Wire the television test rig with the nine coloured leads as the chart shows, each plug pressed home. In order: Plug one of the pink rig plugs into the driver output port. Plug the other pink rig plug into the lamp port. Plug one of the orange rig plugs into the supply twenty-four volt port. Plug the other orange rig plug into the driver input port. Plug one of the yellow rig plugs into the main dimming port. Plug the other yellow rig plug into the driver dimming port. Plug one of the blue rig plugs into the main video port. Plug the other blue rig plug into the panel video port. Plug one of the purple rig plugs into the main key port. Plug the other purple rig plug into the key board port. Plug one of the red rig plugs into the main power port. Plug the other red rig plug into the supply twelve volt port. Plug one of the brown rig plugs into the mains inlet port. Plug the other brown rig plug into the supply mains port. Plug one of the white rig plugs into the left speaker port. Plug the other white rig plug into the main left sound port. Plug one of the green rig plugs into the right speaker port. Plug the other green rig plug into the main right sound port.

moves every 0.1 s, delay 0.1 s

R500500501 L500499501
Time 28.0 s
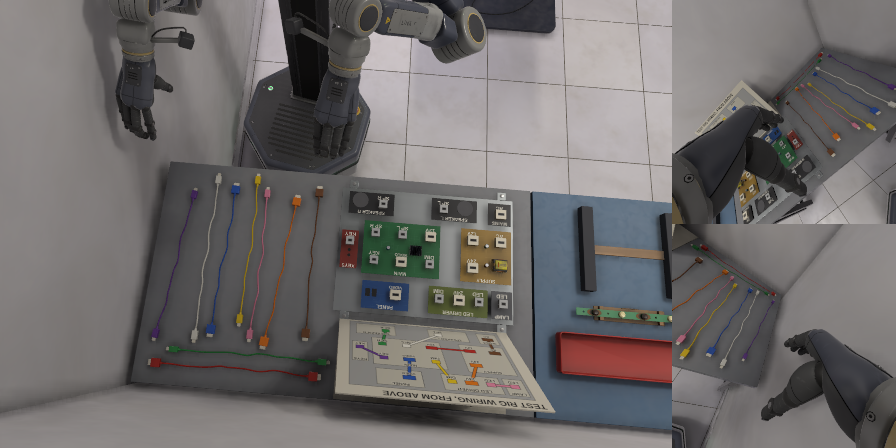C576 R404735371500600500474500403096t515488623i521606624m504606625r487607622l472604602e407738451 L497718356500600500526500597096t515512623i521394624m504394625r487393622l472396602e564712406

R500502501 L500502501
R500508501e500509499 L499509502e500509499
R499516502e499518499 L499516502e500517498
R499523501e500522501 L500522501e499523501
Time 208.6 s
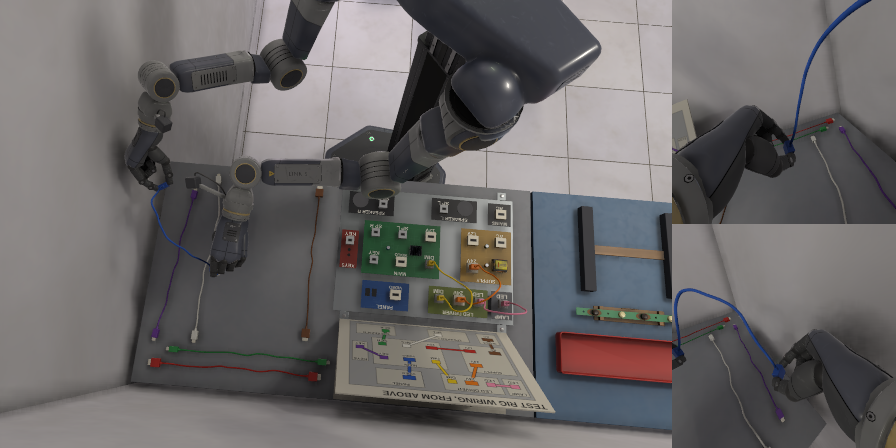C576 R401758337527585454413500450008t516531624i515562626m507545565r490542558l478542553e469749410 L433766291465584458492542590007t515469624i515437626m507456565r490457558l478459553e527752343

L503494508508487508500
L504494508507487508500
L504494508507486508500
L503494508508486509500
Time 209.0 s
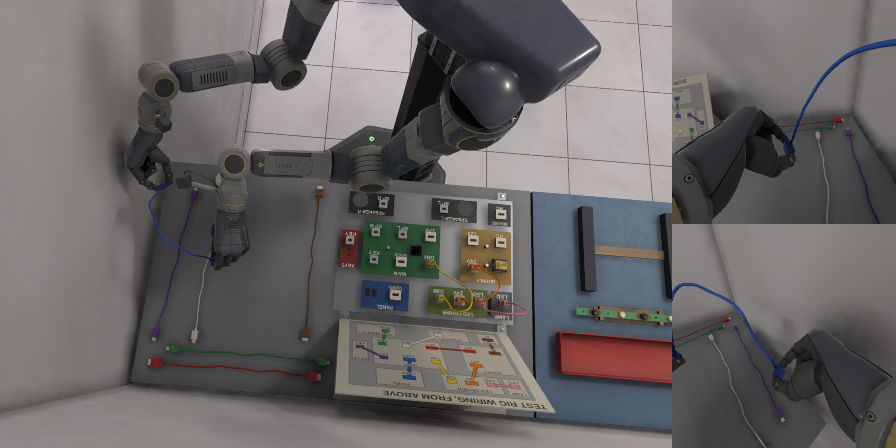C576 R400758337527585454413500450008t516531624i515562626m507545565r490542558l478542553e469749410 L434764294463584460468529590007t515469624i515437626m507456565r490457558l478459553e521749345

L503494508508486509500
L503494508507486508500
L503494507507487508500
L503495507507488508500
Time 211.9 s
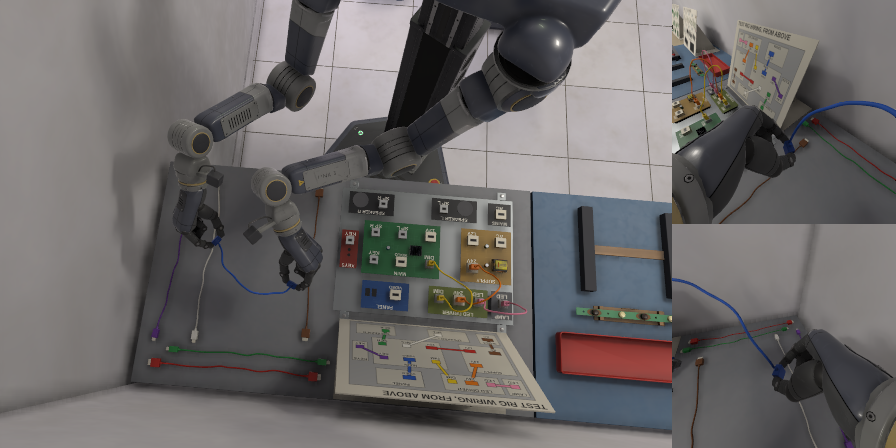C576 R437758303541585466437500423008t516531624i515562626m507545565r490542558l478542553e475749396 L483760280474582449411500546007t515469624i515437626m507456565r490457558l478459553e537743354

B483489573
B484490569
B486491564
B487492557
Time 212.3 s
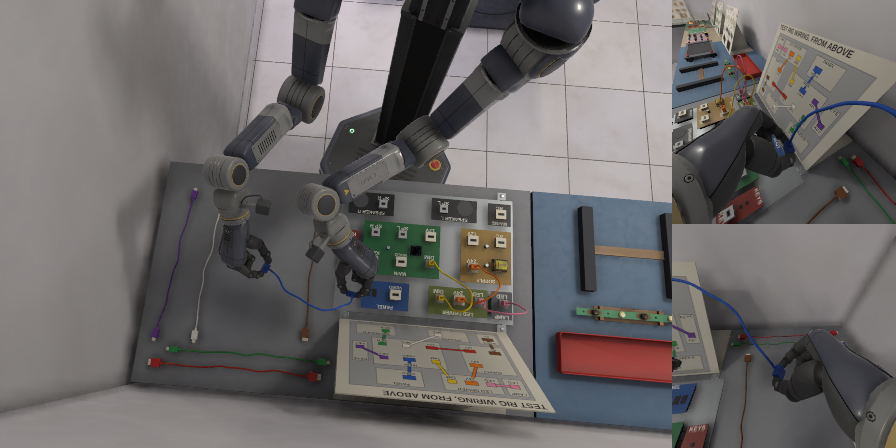C576 R465758288548585477456500410008t516531624i515562626m507545565r490542558l478542553e481749387 L515760277486582445403500525007t515469624i515437626m507456565r490457558l478459553e552743361

B489493549
B491495539
B493496528
B496498517
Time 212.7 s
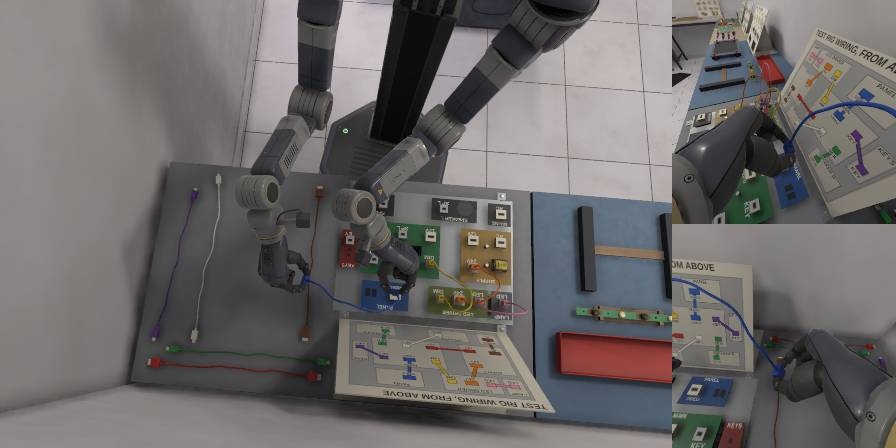C576 R486758282551585484470500405008t516531624i515562626m507545565r490542558l478542553e487749383 L537760279495582443400500509007t515469624i515437626m507456565r490457558l478459553e560743367

hold
hold
hold
hold
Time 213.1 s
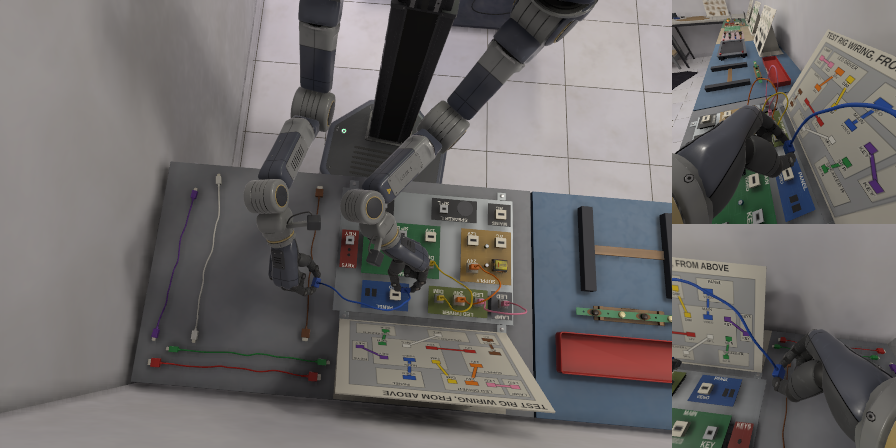C576 R490758282551585486473500404008t516531624i515562626m507545565r490542558l478542553e488749382 L541760280497582443400500506007t515469624i515437626m507456565r490457558l478459553e562743369

hold
hold
Rt499507498
R501501500t499509498i501492498 L501501501t500492498i501508498
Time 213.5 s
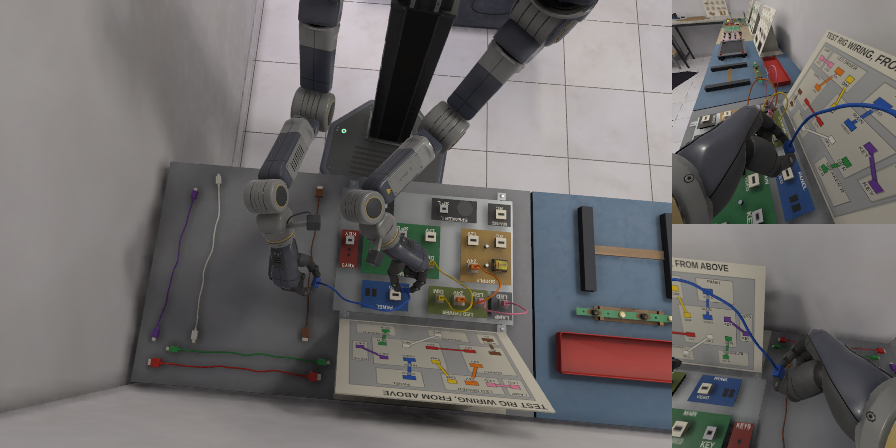C576 R490758282551585486473500404008t516531624i515562626m507545565r490542558l478542553e488749382 L541759280497582443400500506007t515469624i515437626m507456565r490457558l478459553e562743369

R502507497t500510497i502491497r500500499l500500499 L500507501498500499500t500491497i502509497m500500499r499500499l500500499
R504514494m500500499 L500515502496500497500l500499499
R507524490500501500500i501490497r500501498 L499525504493500496500i501510497m500499498r500500498l500499498
R508529488t501509498m500500498l500500499 L498533504491500495500
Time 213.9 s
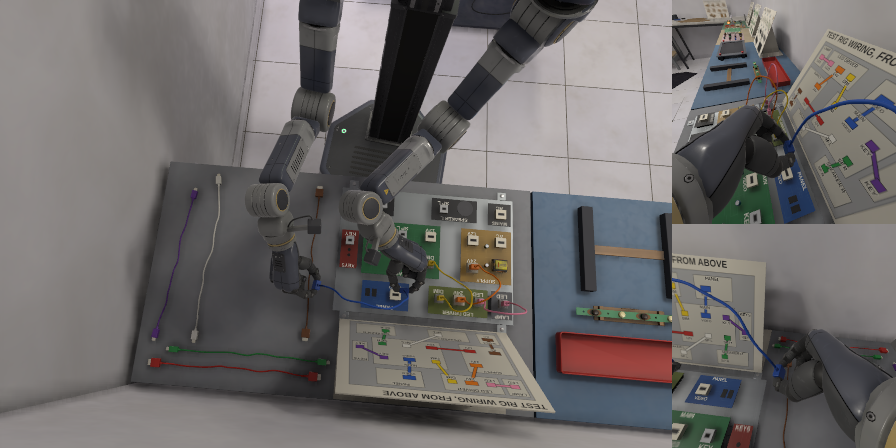C576 R491761280552585486473500404007t514531624i516562626m507545564r490542557l478542552e488750382 L541763280499581441400503506007t515469624i516438625m507456564r490457557l478459552e562744370

R506525490499501501500t502510497i501489497 L499535504493500495500
R504516494t502512497i502487497 L500533503495500497500
R503507498t502511497i502489497 L500529502497500499500
Rt501509497i501491497 L501523502
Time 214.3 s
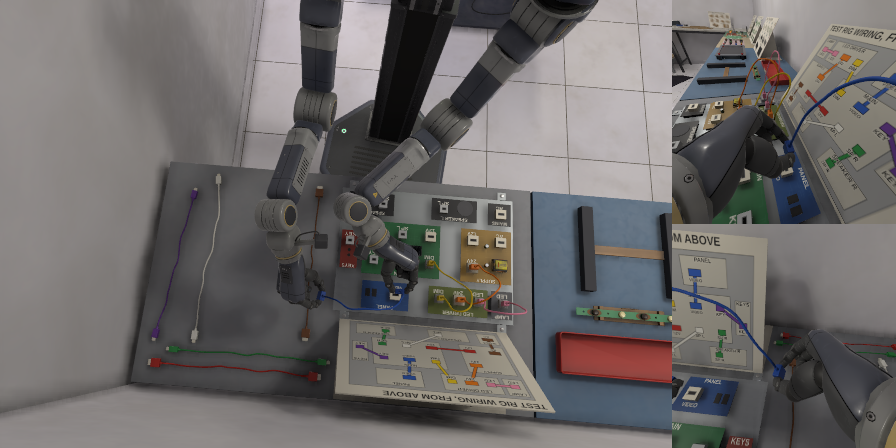C576 R493772275551585485472500404007t515531624i515562626m507545563r490543556l478542551e489750382 L540778280504574433401510505008t515469624i515438625m507455563r490458556l478458551e565747372

R500499501500501500500t501509498 L501516502t501489497r500499500
R500499501 L501510501t501490498
L501504501
Lt501491498
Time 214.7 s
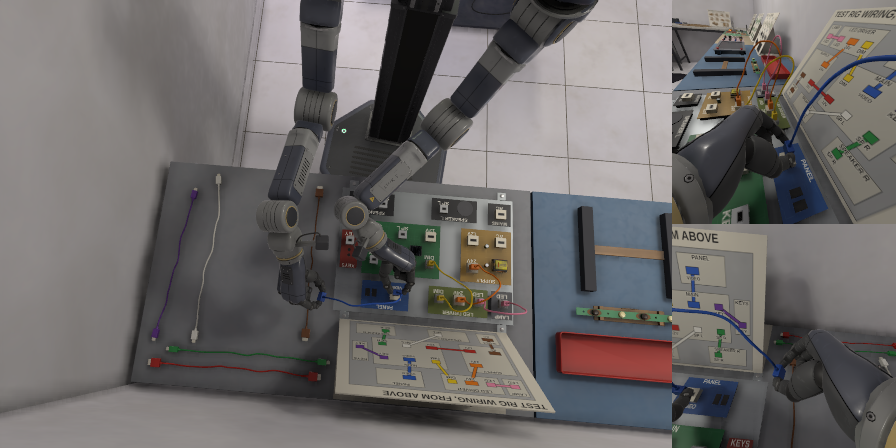C576 R493773275551585485471500404007t515531624i515562626m507545562r490543556l478542551e489750382 L540786281504573432401511505008t515469624i515438625m507455563r490457556l478458551e565747372

hold
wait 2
L501500500
L501502499
L502504498499499501500
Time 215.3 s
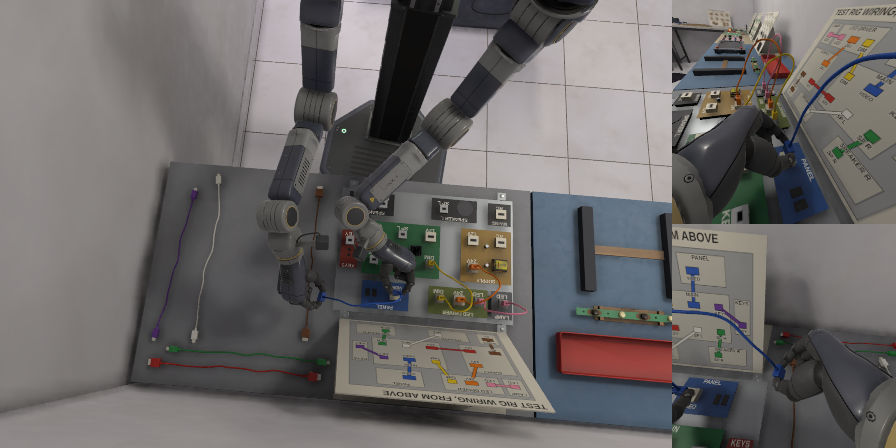C576 R493772275551585485471500404007t515531624i515562626m507545562r490543556l478542551e489750382 L540786281504573432401511505008t515469624i515438625m507455563r490457556l478458551e565747372

L502505498
L501504500
L499503501
L498501502
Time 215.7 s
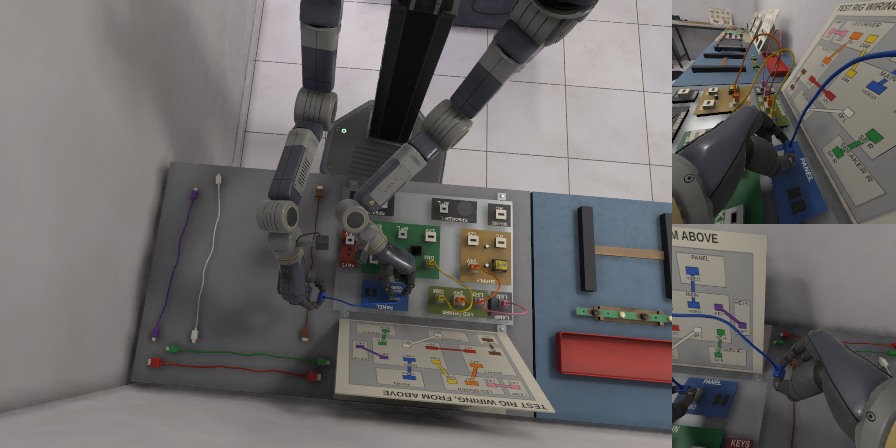C576 R493772275551585485471500404007t515531624i515562626m507545562r490543556l478542551e489750382 L541789280504573432401510504008t515469624i515438625m507455563r490457556l478458551e564746371

L497501502
hold
L502501500t502490497
L504501500t502488496i502512496
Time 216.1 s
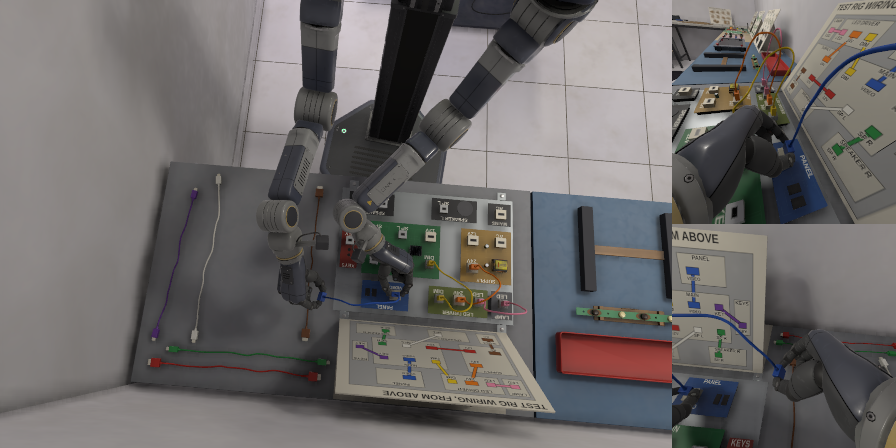C576 R493772275551585485471500404007t515531624i515562626m507545562r490543556l478542551e489750382 L540789280504573431401510504008t515469624i515438625m507455563r490457556l478458551e564745371

Lt501486496i502514496
L502501501t501484495i503516495
L501501501t501482494i503518494
Lt501480494i504520493
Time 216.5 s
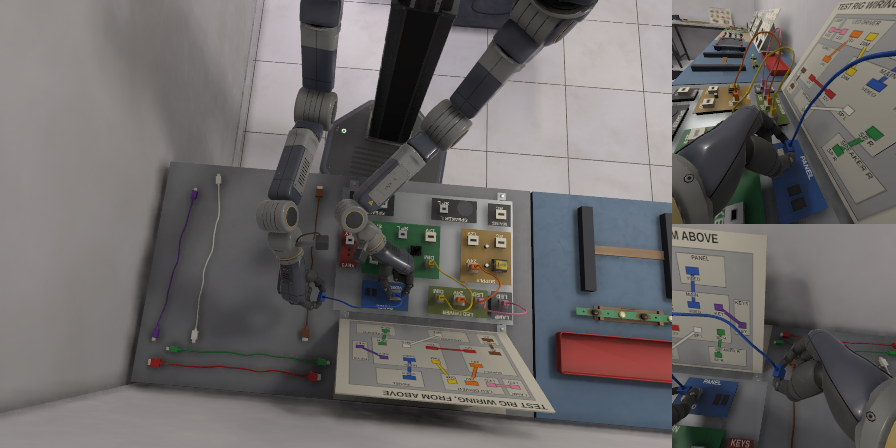C576 R493772275551585485471500404007t515531624i515562626m507545562r490543556l478542551e489750382 L540789280504573431401510504007t516468624i515438625m507455563r490457556l478458551e564746371

Li503520493
hold
Lt501478492i502522491
L502501501505499500500t502472488i505529487
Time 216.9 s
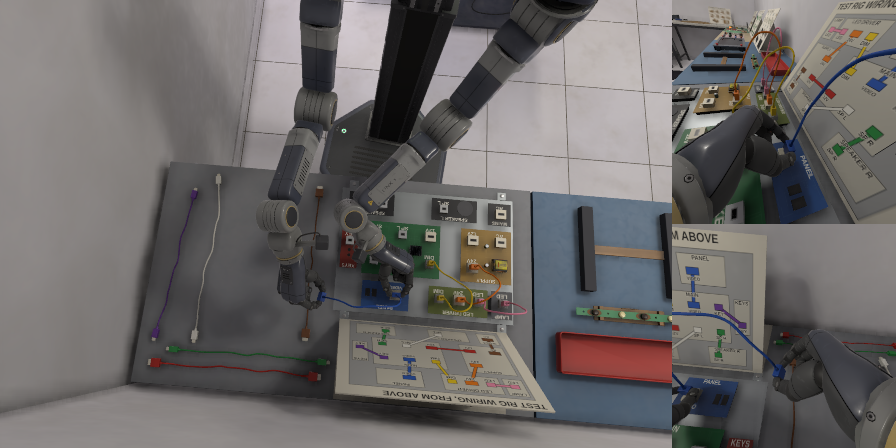C576 R493772275551585485471500404007t515531624i515562626m507545562r490543556l478542551e489750382 L540789280504573431401510504007t516468624i516438626m507455563r490457556l478458551e564746371

L501501501510499500500t503471487i506530486
L501502500512499499500t502471487
L501502501513499499500
L502503501513499499500
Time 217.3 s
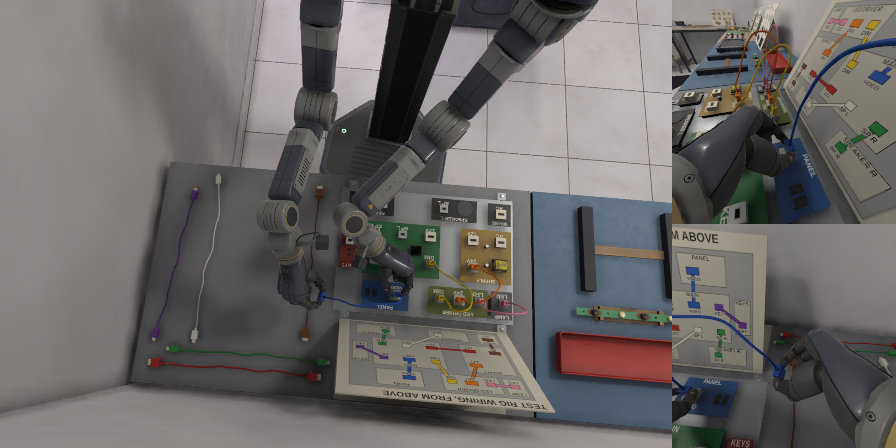C576 R493772275551585485471500404007t515531624i515562626m507545562r490543556l478542551e489750382 L540789280505580440401510504006t516467624i515438626m507455563r490457556l478458551e562743369

L502504501512499499500
L502504502509500499500
hold
L502505503
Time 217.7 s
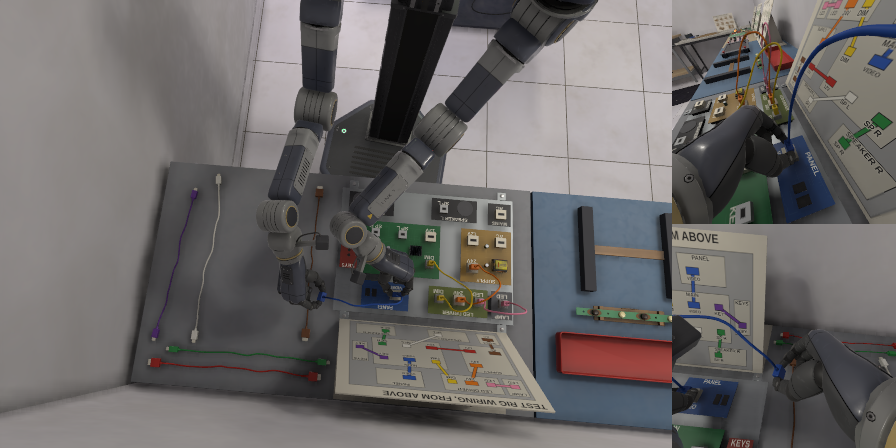C576 R493772275551585485471500404007t515531624i515562626m507545562r490543556l478542551e489750382 L540789280507588453401510505005t517467624i515438626m507455563r490457556l478458551e559739365

hold
hold
Rt501510497i501491498 L502506503501501499500
L502506503501502498500t500472488
L502508504501503498500
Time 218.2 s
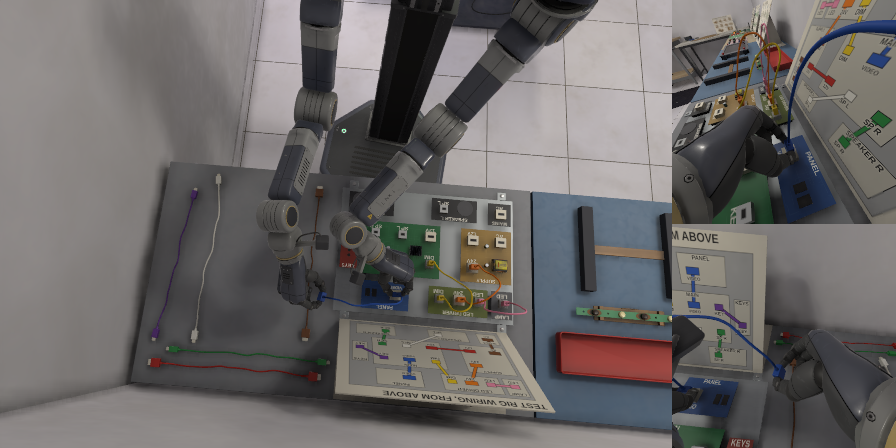C576 R493772275551585485471500404007t515531624i515563626m507545562r490543556l478542551e489750382 L540789280507588453401511506005t517467624i515438626m507455563r490457556l478458551e559739365

L502509504501503498500
L502509503
L502506501
L502508501
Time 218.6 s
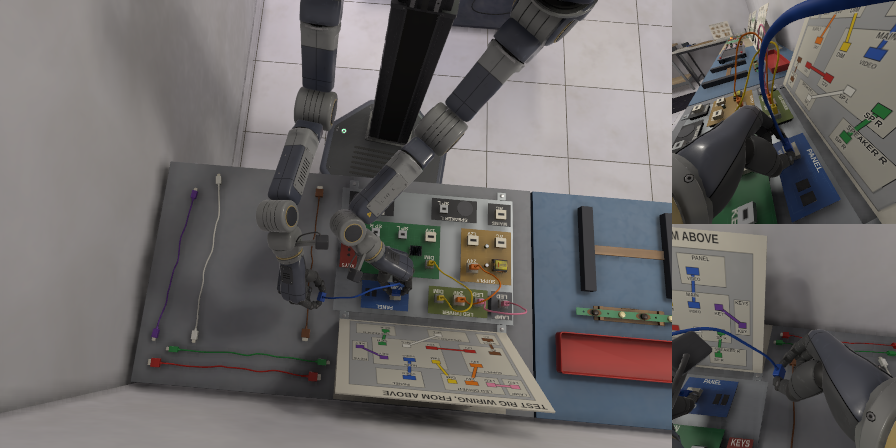C576 R493772275551585484471500404007t515532624i515563626m507545562r490543556l478542551e489750382 L540791281508588453401514509005t516467624i515438626m507455563r490457556l478458551e560740366

L502509500
hold
hold
L502505501
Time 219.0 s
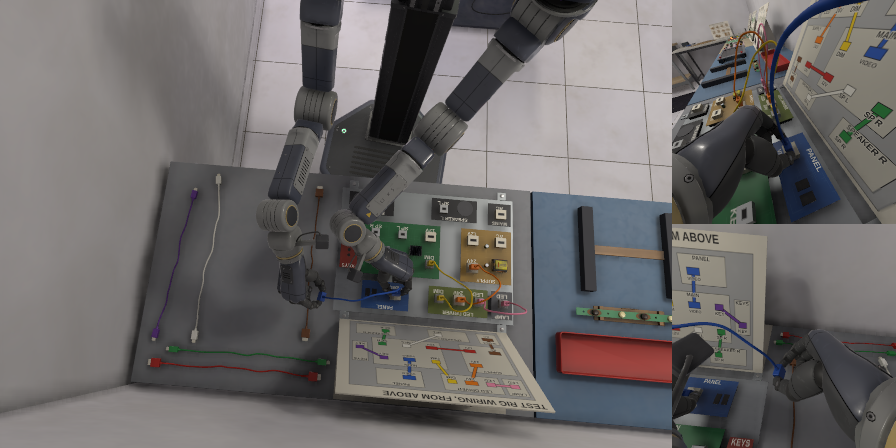C576 R493772275551585484471500404007t515532624i515563626m507545562r490543556l478542551e489750382 L540791281508588452401514509005t517467624i515438626m507455563r490457556l478458551e559739365

L502503501t499476490i505528487
L502501501t498478492i505526489
L501499501t498480492i504524490
L501497501t498480493i504523491
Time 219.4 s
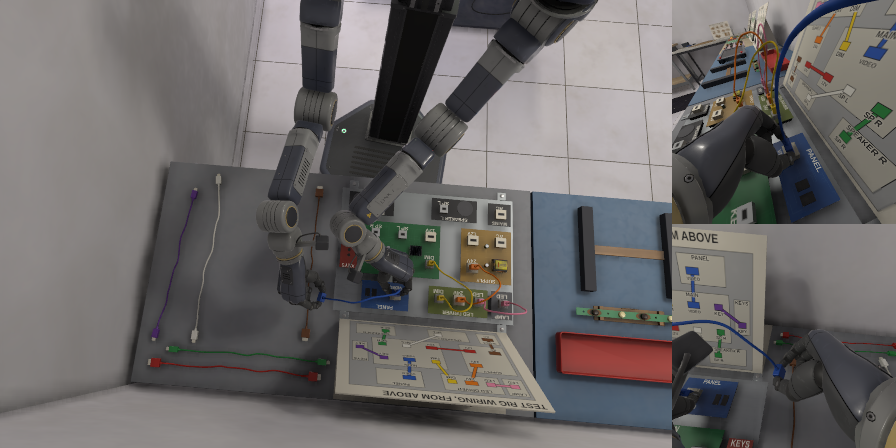C576 R493772275551585485471500404007t515532624i515563626m507545562r490543556l478542551e489750382 L540791280508588453401514509006t516468624i515438625m507455563r490457556l478458551e560739365

L501495501t498481493i504522492
L501493501i503521492
L500492501t499481493i501519492
L500494502t500481494i503519493
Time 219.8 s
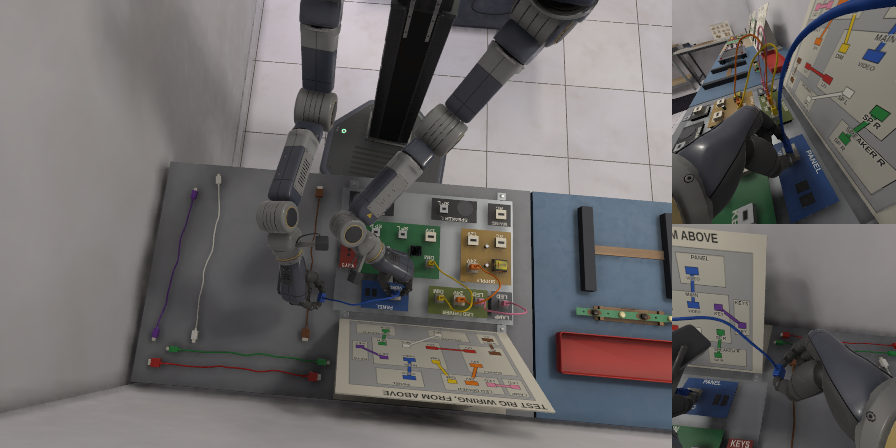C576 R493773275551585485471500404007t515532624i515563626m507545562r490543556l478542551e489750382 L540789280508588454401513509007t513469624i516439625m507455563r490457556l478458551e560740365

Lt503487497i502513496
Lt504492499i500508498
Lt504491498
L502499501
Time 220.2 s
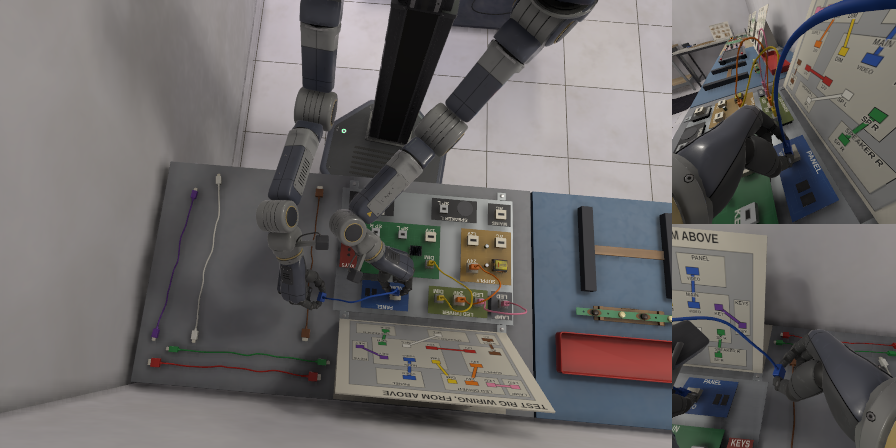C576 R493772275551585485471500404007t515532624i515563626m507545562r490543556l478542551e489750383 L540789280508588454401513510008t513469625i516438626m507455563r490457556l478458551e560740366

R504499502500499500500 L505499503 B502499499
R509499504 L509499505500499500500 B504498496
R514500504500499500500 L513500506 B507497493
R516500505500498500500 L516500508500498500500 B510495491
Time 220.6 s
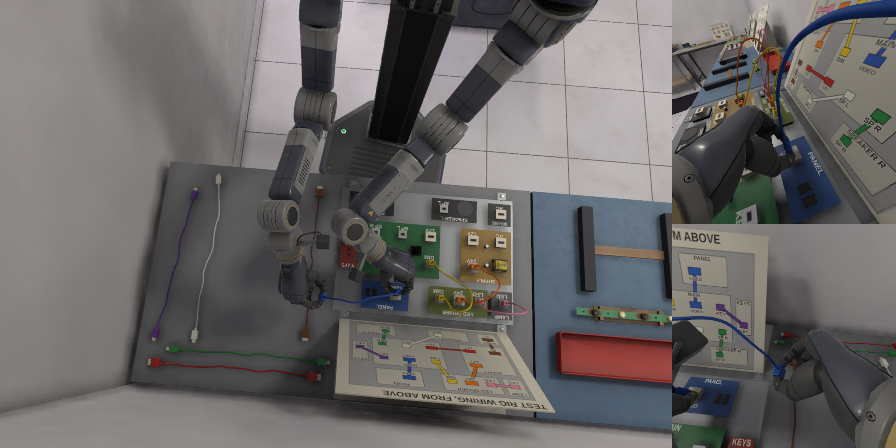C576 R494772276551585485471500404007t515532624i515563626m507545562r490543556l478542551e489750383 L540788281507588454401513510008t514469624i516438626m507455563r490457556l478458551e560741366

R518500506500497500500 L518500509 B511494490
R517500506 L516500509500498500500 B511495490
R516499506500499500500 L515499509500498500500 B510496491
R513498505500498500500 L513499507 B507496493
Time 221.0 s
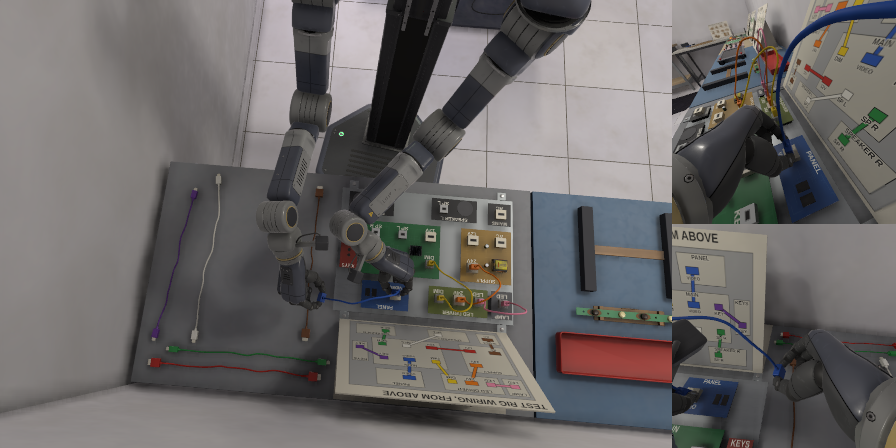C576 R493773275551585485471500404007t515532624i515563626m507545562r490543556l478542551e487752383 L540789280507588454401513510008t514469624i516438626m507455563r490457556l478458551e560747366

R508499503 L509500504499499500500 B504498495
L503499503
hold
Lt503491497
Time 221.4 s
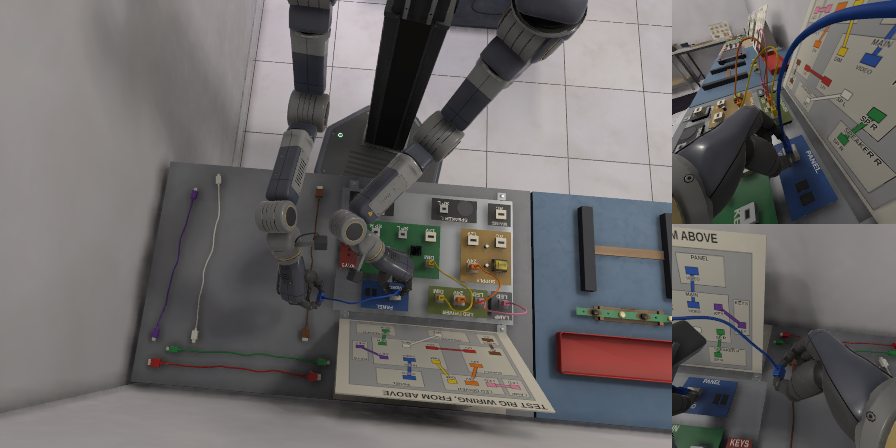C576 R493772275551585485471500404007t515532624i515563626m507545562r490543556l478542551e485752383 L539789280507588453401513510008t514469624i516438626m507455563r490457556l478458551e561749366

hold
hold
hold
R501499501
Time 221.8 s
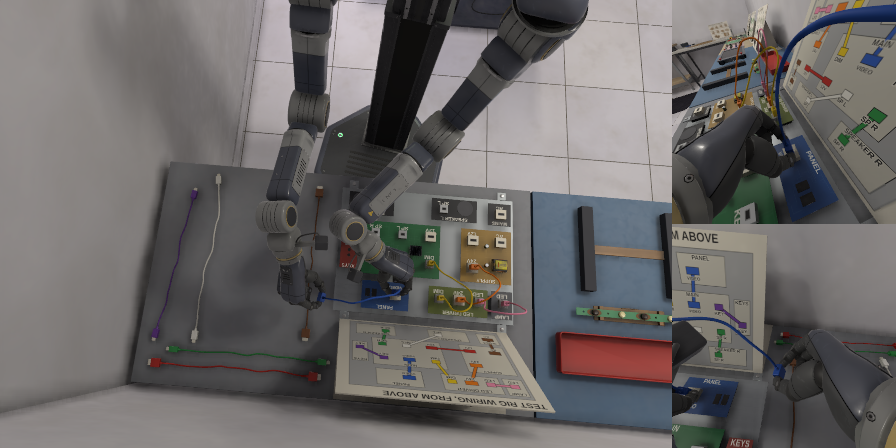C576 R493772275551585485471500404007t515532624i515563626m507545562r490543556l478542551e485752382 L540789280507588453401513510008t516469624i516438626m507455563r490457556l478458551e560749366

hold
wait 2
L501499500501499501500
L502498500502498501500
Rt501508498i502489497 L502497500503497501500
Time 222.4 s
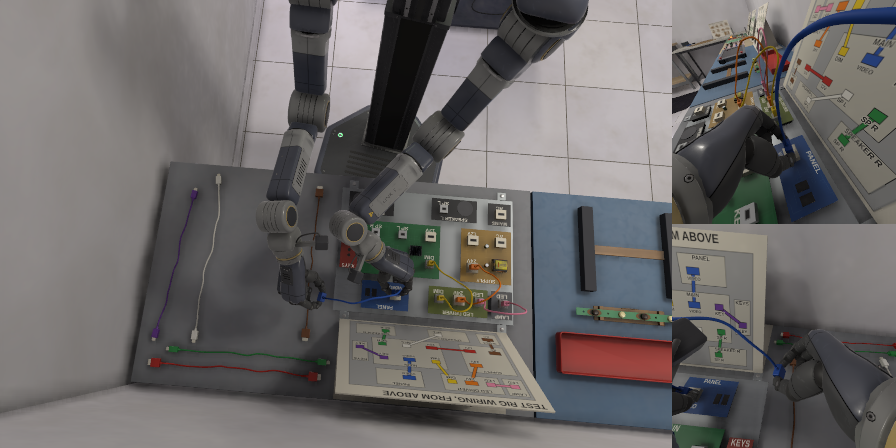C576 R493772275551585485471500404007t515532624i515563626m507545562r490543556l478542551e485752382 L540788280507589454401512509008t516469624i516438626m507455563r490457556l478458551e560749366

L502497501503497502500
hold
hold
hold
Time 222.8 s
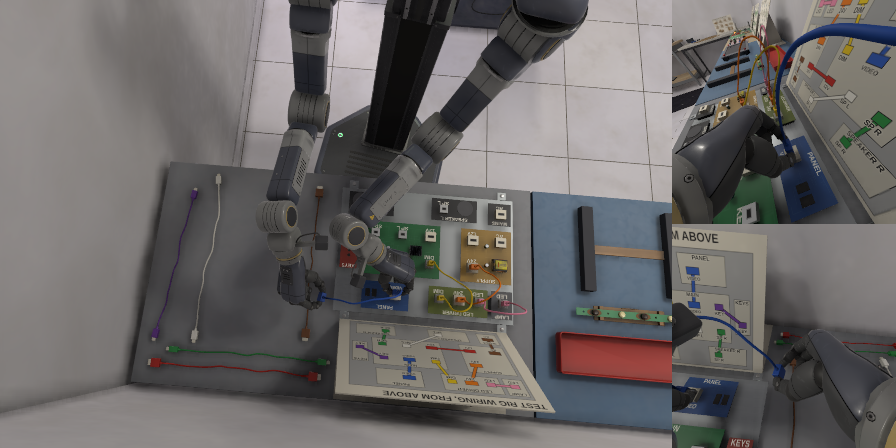C576 R493772275551585485471500404007t515531624i516563626m507545562r490543556l478542551e485752382 L540788280507590457401510506008t516469624i516438626m507455563r490457556l478458551e559748364

L502502500500501499500
L503504500500502498500
L503505500t500492498
L501505501
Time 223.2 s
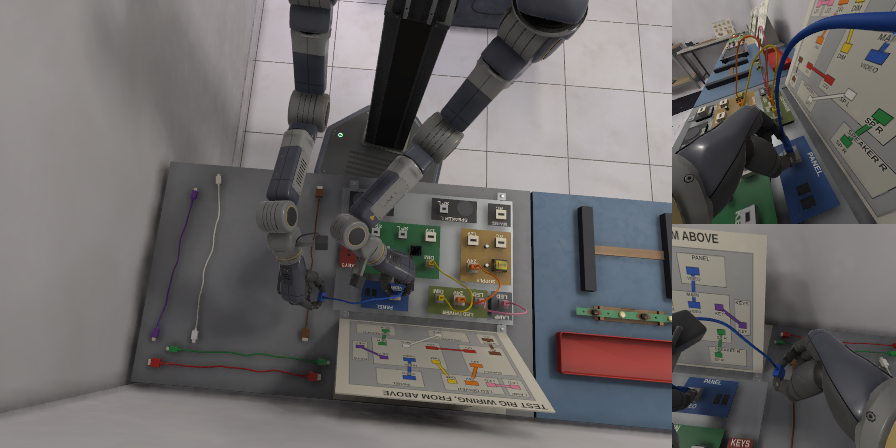C576 R493772275551585485471500404007t515531624i516563626m507545562r490543556l478542551e485752382 L541789280507590457401512508008t516469624i516438626m507455563r490457556l478458551e560748364

L499503501
L497502502
L497502501t501490498i501511497
L498502501t501488497i501513496
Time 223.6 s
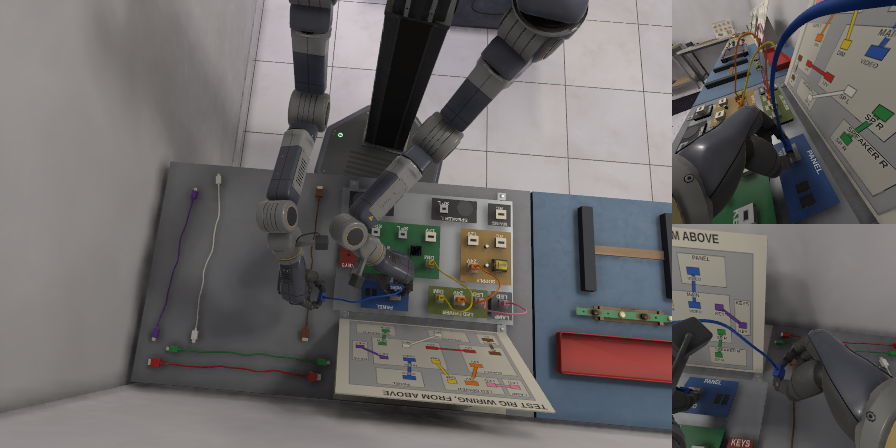C576 R493772275551585485471500404007t515531624i516563626m507545562r490543556l478542551e485752382 L540790280508590457401512508008t515469624i516438626m507455563r490457556l478458551e559748364

L502502501t501486496i502515495
L504502501t501485495i503517494
Lt501483494i503518493
L502502500t501482494i503519493
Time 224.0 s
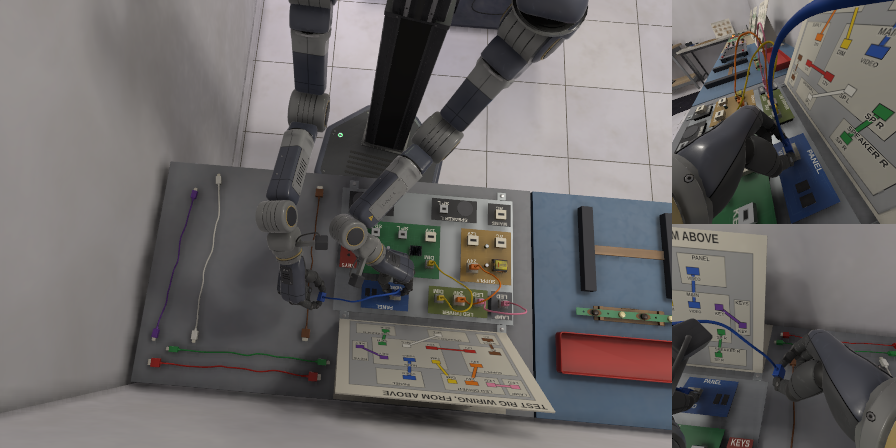C576 R493772275551585485471500404007t515531624i516563626m507545562r490543556l478542551e485752382 L540791280507590457401512508007t516468624i515439625m507455563r490457556l478458551e559748364

L501502500
Li503518494
hold
hold
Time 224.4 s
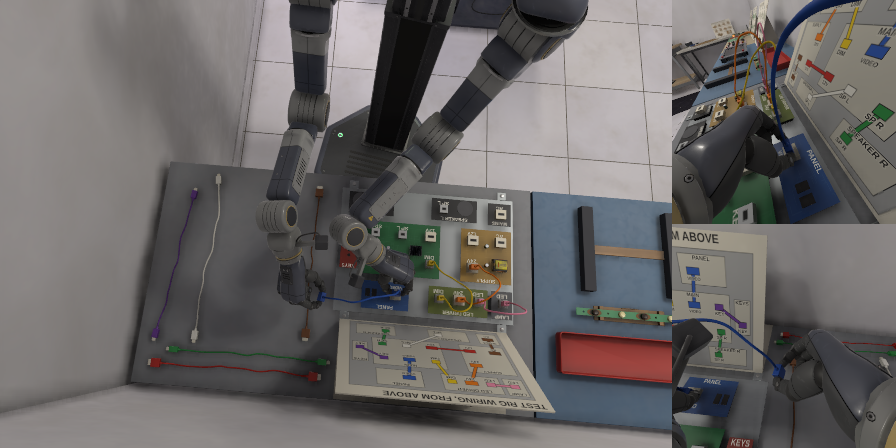C576 R493772275551585485471500404007t515531624i516563626m507545562r490543556l478542551e485752382 L540791280508590457401512508007t516469624i515438626m507455563r490457556l478458551e559748364

L501503501t502474490i505526488
L502504500500501501500t503471488i506529486
L502504500t503470488i506530486
L501505500
L501506500501501500500t503469487
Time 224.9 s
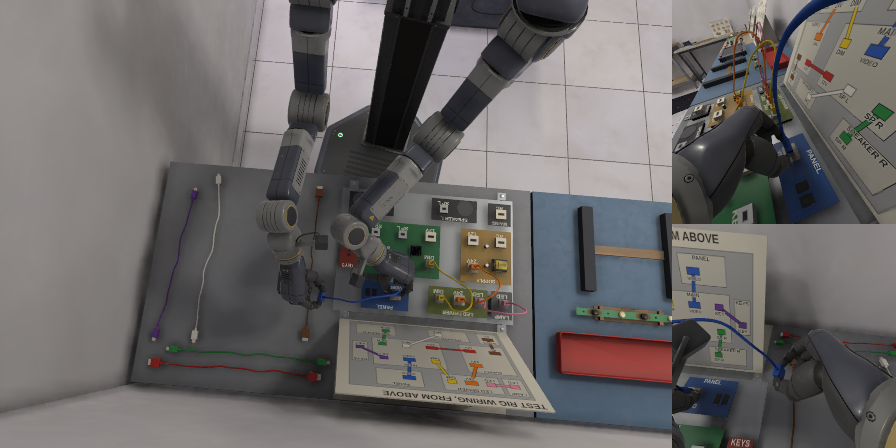C576 R493772275551585485471500404007t515531624i516563626m507545562r490543556l478542551e485752382 L540791280507590456401512509007t516469624i515439625m507455563r490457556l478458551e560748365

hold
L502506501
Rt502509498i501490497
hold
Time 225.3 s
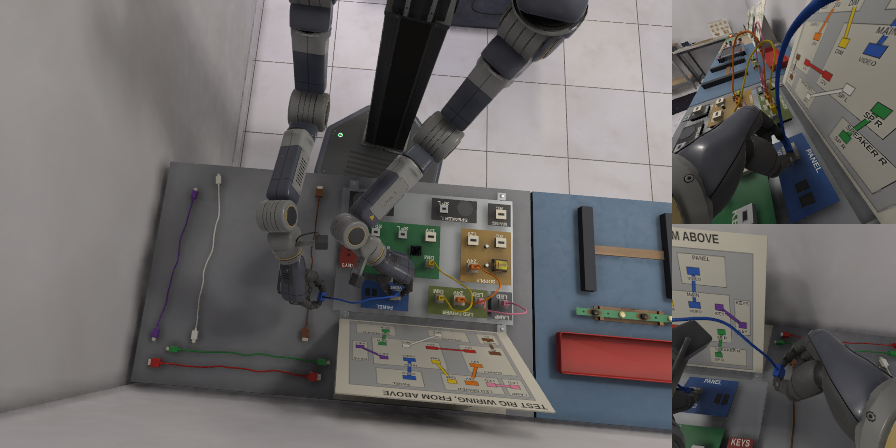C576 R493772275551585485471500404007t515531624i516563626m507545562r490543556l478542551e485752382 L540791280506590457401512510006t516468624i515439625m507455563r490457556l478458551e560748365

Lt502470488
L502506500
L502507500501500501500
L503507500501500503500
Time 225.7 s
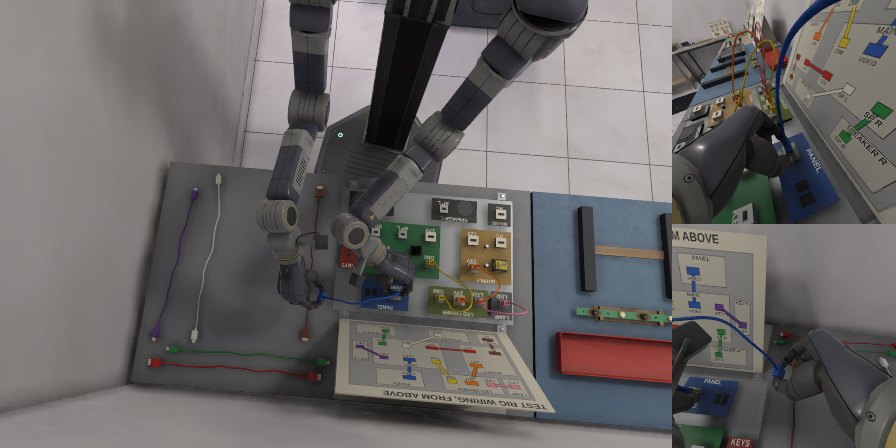C576 R493772275551585485471500404007t516531624i515562626m507545562r490543556l478542551e485752382 L540791280506590456401512510006t516469624i515439625m507455563r490457556l478458551e560748365

L503508501501500503500
L503509501501500502500
L503510500
L503510500
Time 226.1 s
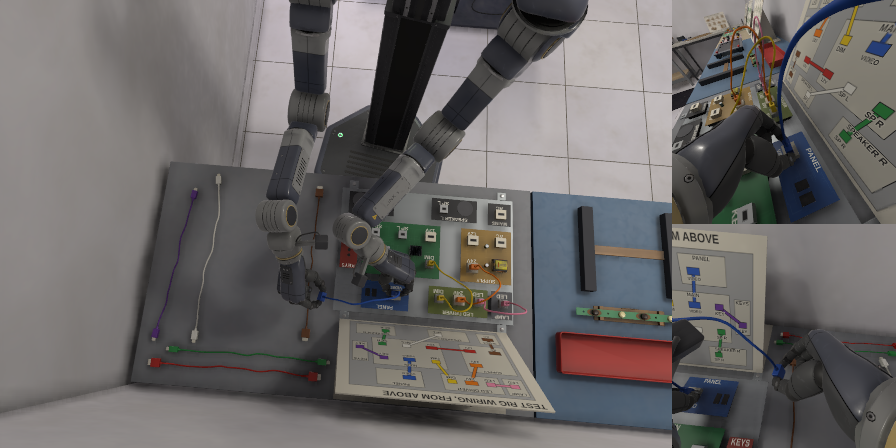C576 R493772275551585485471500404007t516531624i515562626m507545562r490543556l478542551e485752382 L540792280503590457401508510006t516469624i515439625m507455563r490457556l478458551e561749365

L502509501
L502510501
hold
hold
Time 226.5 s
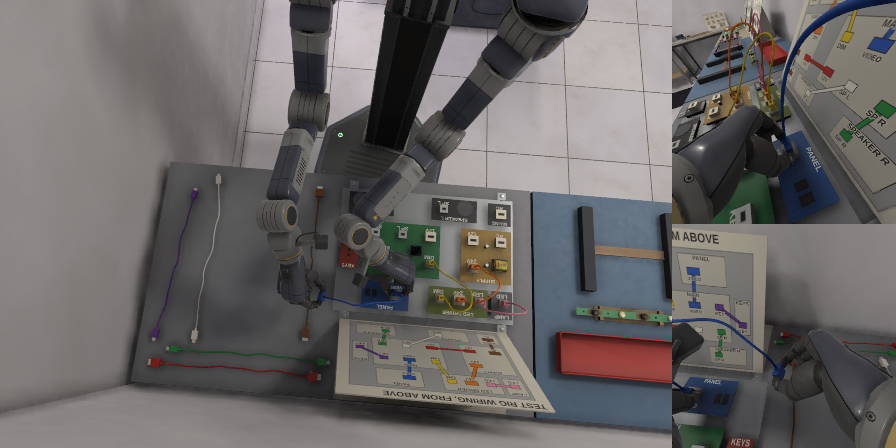C576 R493772275551585485471500404007t516531624i515562626m507545562r490543556l478542551e485752382 L540793280503590456401508510006t516468624i515439625m507455563r490457556l478458551e561749365

L502505500t500480493i503520493
L501501500t500495499i501505499
L501500500501500500500t500501500i500499500
L501500501t500502500i500498500
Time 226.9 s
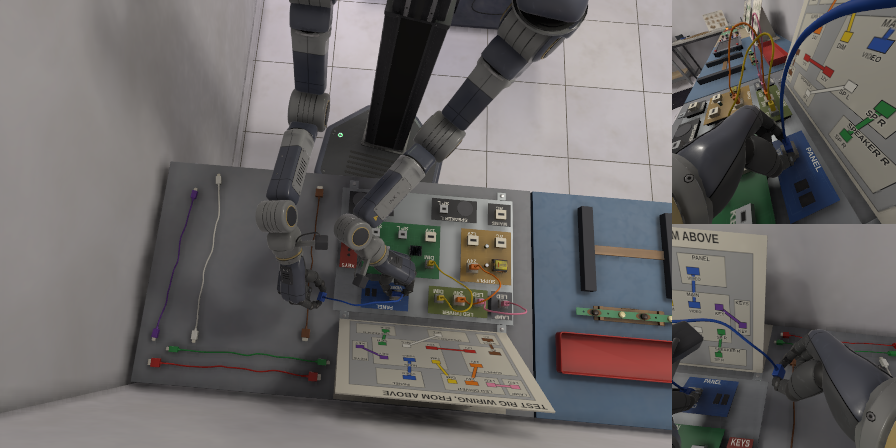C576 R493772275551585485471500404007t516531624i515562626m507545562r490543556l478542551e485752382 L540792280503590457401508510007t516469624i515438626m507455563r490457556l478458551e561749365

L502497501t500503500i500497500
Rt500510497 L501491501t500505500i500495500m500500501r500501501l500500501
L501478501500501500500t500510500i500492500m500502504r500502503l501502504
L500466501500502500500t500508500m500503505r500503505l500501503
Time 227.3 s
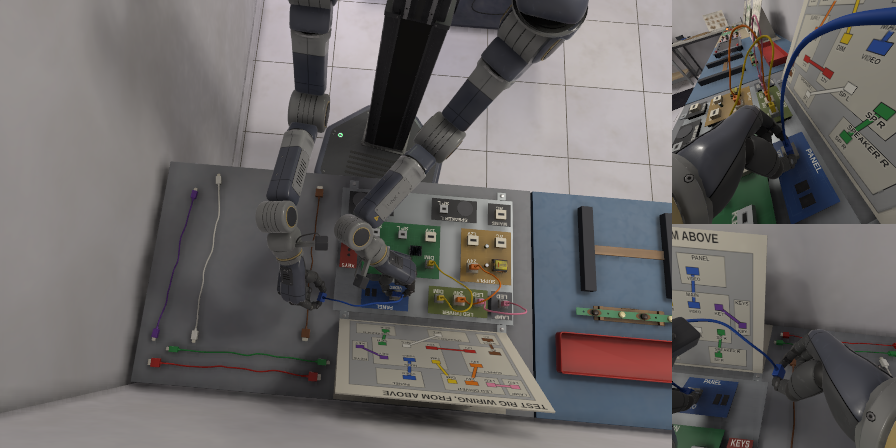C576 R493772275551585485471500404007t516531624i515562626m507545562r490543556l478542551e485752382 L541791280503591458401508510013t516473624i515434626m507455563r490457556l478458551e561749365

L501458501500505501500t499504500i500496500m500502508r500502506l501502505
R501499501 L501451501500509501500m500500506r500500504l500500503
R506497503499503500500 L502448501500513500500i500499500m499499505r500500504l500500503
R512495507499507500500 L502448501500515501500l500500502
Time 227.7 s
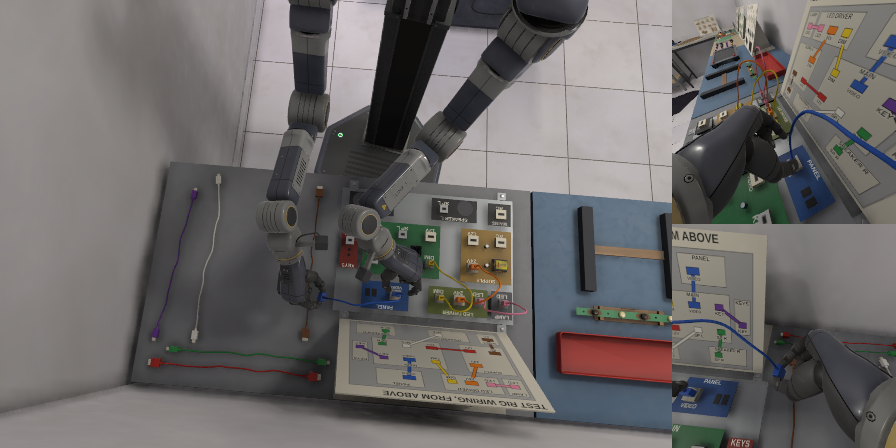C576 R493772275551585485471500404007t515531624i515562626m507545562r490543556l478542551e485752382 L540773280498591458402507518022t515480624i515428626m507457571r490460563l478460556e562749366

R520492511498511500500 L504451501500515501500
R527489514497515500500 L507455502500516501500m500500501r500500502
R530488516497517500500i502489497 L515467507500517501500l501500501
R531487516497517500500t501512496i502487496 L524481511500517501500
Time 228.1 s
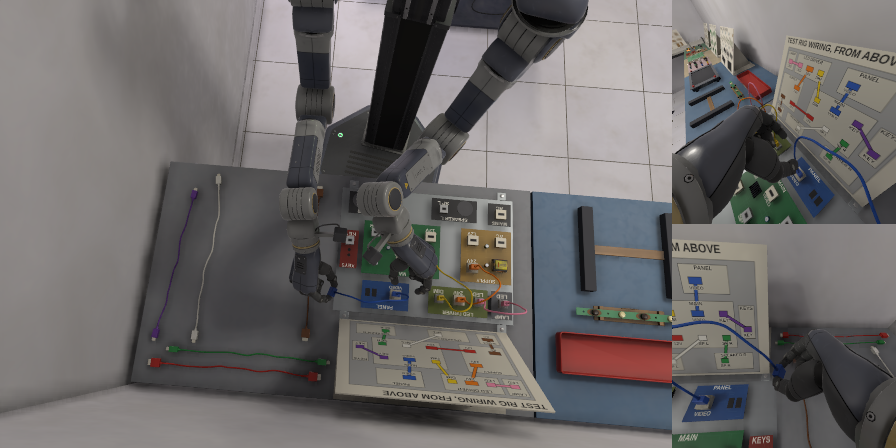C576 R501769279548584474456497410007t515531624i515562626m507545562r490543556l478542551e490756390 L541751280487591460409505541023t515480624i515427626m506457574r490460565l478460558e563750364

R532487516497517499500t501514496i503485495 L531491514500518501500
R532487516497518499500t501516495i503483494 L534496515500518501500l500501501
R531488516498518500500t501518494i503481493 L534497516501518501500
R530488515498518500500t502520493i503480492 L534497516501518501500
